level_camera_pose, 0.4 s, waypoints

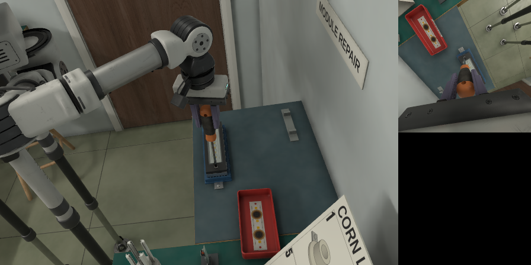R -68 550 589, 0 100 0, -97 0 24, 31. Camera 759, -11 70 71, 99 16 0
R483637397500600500403500524031

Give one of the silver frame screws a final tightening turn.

R483635397499600500402499521022
